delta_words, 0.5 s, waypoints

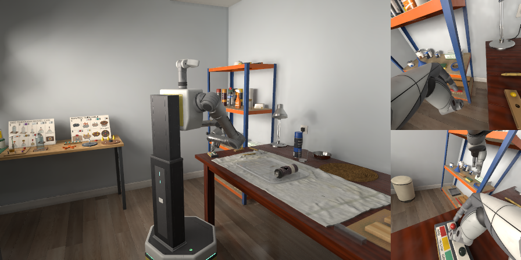R 151 615 2213, -30 94 15, 45 0 90, 14, tips 15 29 134, 16 71 136, 7 47 78, -11 43 71. L 306 547 2450, 29 94 -17, -51 0 -86, 13, tips 15 -30 134, 16 -71 135, 7 -47 80, -11 -44 71. Base. Camera 660, 0 19 98, 100 2 0

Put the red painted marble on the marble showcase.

R right 6 up 40 near 5 open 1t500500501i500500500m500500501r500500500 L right 0t500500500i500500500m500500500r500500500 B500500500
